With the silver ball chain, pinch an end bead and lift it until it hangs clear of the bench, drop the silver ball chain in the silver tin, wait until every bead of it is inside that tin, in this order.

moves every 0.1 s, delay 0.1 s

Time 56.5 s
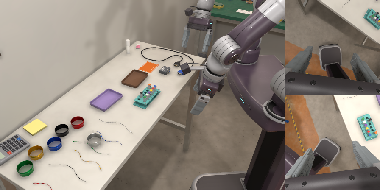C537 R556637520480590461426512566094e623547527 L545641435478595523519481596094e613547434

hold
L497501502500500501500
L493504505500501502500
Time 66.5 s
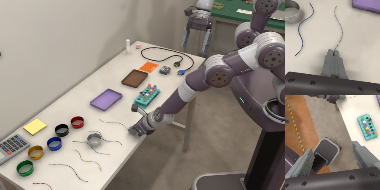C537 R556637520480590461426512566094e623547527 L485712472441572538554500584002e563616444

hold
hold
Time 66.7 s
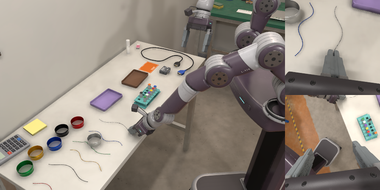C537 R556637520480590461426512566094e623547527 L485712472441572538554500584002e563616444

hold
hold
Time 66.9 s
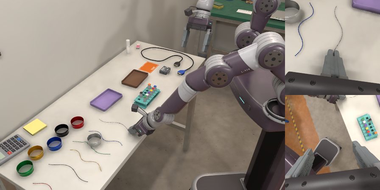C537 R556637520480590461426512566094e623547527 L485712472441572538554500584002e563616444

hold
hold
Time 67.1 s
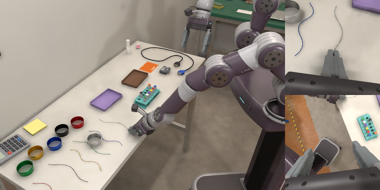C537 R556637520480590461426512566094e623547527 L485712472441572538554500584002e563616444

hold
hold
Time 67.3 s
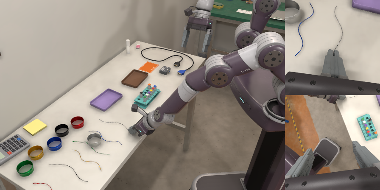C537 R556637520480590461426512566094e623547527 L485712472441572538554500584002e563616444

hold
hold
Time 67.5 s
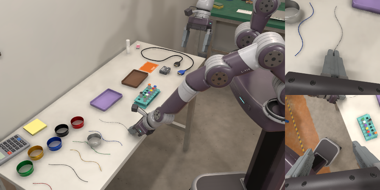C537 R556637520480590461426512566094e623547527 L485712472441572538554500584002e563616444

hold
hold
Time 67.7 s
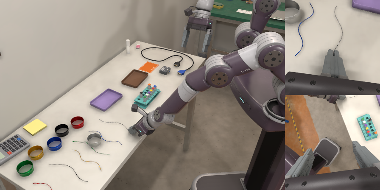C537 R556637520480590461426512566094e623547527 L485712472441572538554500584002e563616444

hold
hold
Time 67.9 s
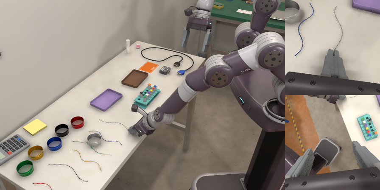C537 R556637520480590461426512566094e623547527 L485712472441572538554500584002e563616444

hold
hold
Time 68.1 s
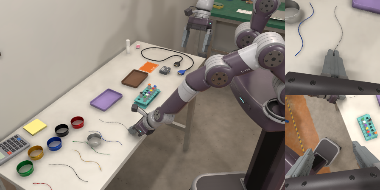C537 R556637520480590461426512566094e623547527 L485712472441572538554500584002e563616444

hold
hold
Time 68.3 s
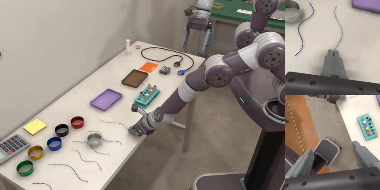C537 R556637520480590461426512566094e623547527 L485712472441572538554500584002e563616444

hold
hold
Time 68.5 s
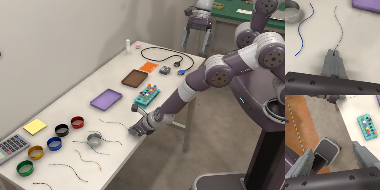C537 R556637520480590461426512566094e623547527 L485712472441572538554500584002e563616444

hold
hold
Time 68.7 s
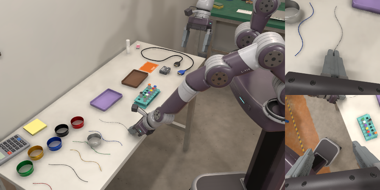C537 R556637520480590461426512566094e623547527 L485712472441572538554500584002e563616444

hold
L499493501
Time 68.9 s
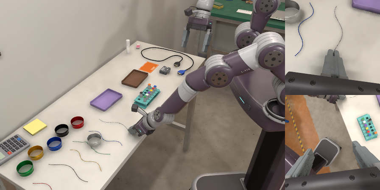C537 R556637520480590461426512566094e623547527 L485712472441572538554500584002e563616444

L497485503500501500500
L493473506500502501500
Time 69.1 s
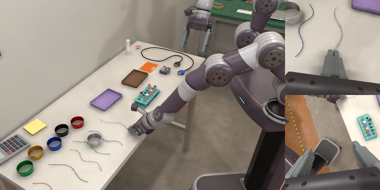C537 R556637520480590461426512566094e623547527 L485709473441572538554500584002e562614444

L488462510501502501500
L483456514501502501500
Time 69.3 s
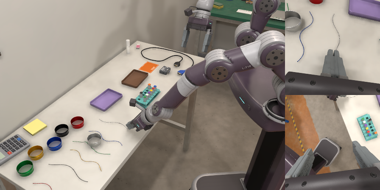C537 R556637520480590461426512566094e623547527 L482701475441571539555500583002e561608445

L481456516501502501500
L480457516501502501500
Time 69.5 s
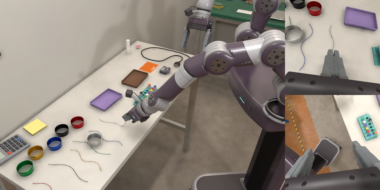C537 R556637520480590461426512566094e623547527 L478691478441570540557500582002e560602447

L479457516500503501500
L480457516500503501500
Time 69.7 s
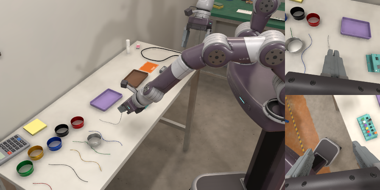C537 R556637521480590461426512566094e623547527 L473682481442570542558500581002e558596448

L481455516501502501500
L484454514501502501500
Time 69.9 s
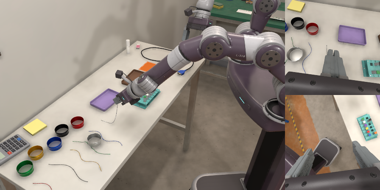C537 R556637520480590461426512566094e623547527 L469673485442569543560500580002e556591449

L486455512501502501500
L489459508501502501500
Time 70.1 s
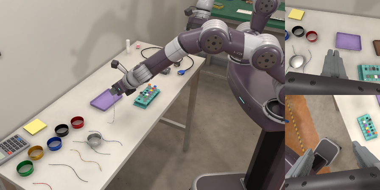C537 R556637521480590461426512566094e623547527 L465663488442569544561500579002e556587450

L493465505501502501500
L496472503
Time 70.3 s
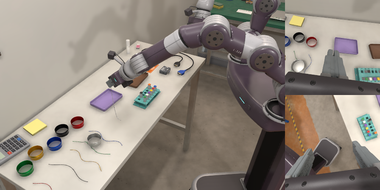C537 R556637521480590461426512566094e623547527 L464656489443568545562500579002e557584450

L499480501
L500488500
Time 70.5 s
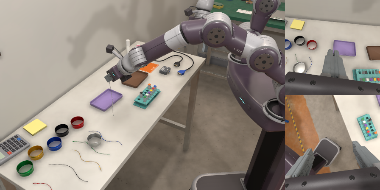C537 R556637521480590461426512566094e623547527 L463652489443568545562500578002e557582450

hold
L501498500
